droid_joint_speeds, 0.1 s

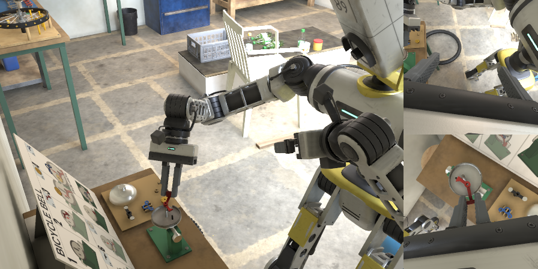R joints 43 44 -26 109 -114 89 -2, 504 -207 969, 42 36 -83, 66 -75 0, 15. L joints 75 33 -39 110 -55 90 -30, 316 34 1168, -34 -73 -60, -91 42 0, 110. Torso joints 390. Camera 851 434 1621, -48 -68 -56, -81 58 -1

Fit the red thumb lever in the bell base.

[-0.05, 0.01, 0.00, 0.04, -0.02, -0.02, 0.02, 0.90, 0.00, 0.00, 0.00, 0.00, 0.00, 0.00, 0.00, 0.00, 0.000]
